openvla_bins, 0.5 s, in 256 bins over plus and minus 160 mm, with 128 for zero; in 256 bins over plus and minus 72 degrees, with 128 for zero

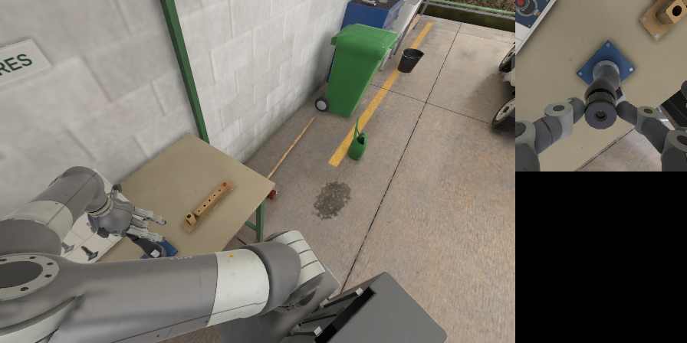R -429 206 735, 0 60 80, 100 -7 6, 34, tips 0 -30 176, 30 95 176, 0 27 178, -30 100 175. Base. Camera 942, 0 -60 -80

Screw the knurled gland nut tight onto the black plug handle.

128 128 129 128 122 120 67 128 127 128 128 144 119 128 130 128 128 137 122 128 128 128
